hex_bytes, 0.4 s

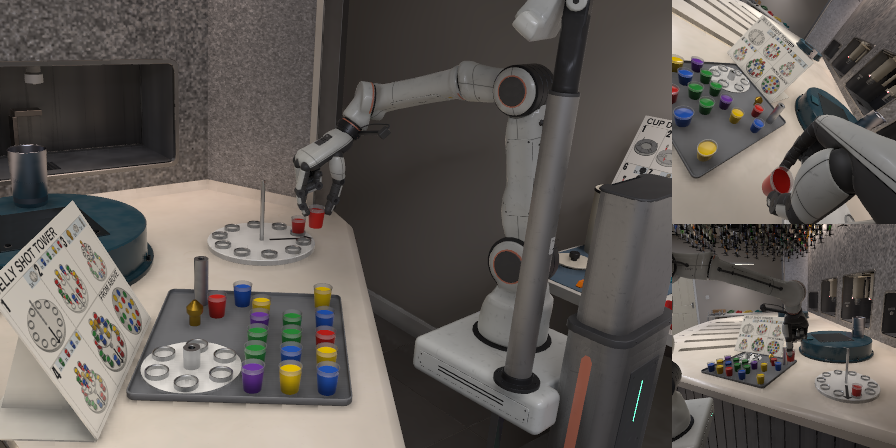R -14 528 1630, 0 100 -1, -92 -1 -40, 20, tips 21 38 176, 21 94 178, 9 64 89, -15 60 80, -31 59 72. Camera 719, 2 33 94, 100 -6 0

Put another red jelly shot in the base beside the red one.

3A06AF78380780F9F0F69800800800800800800800800800800800800800800800
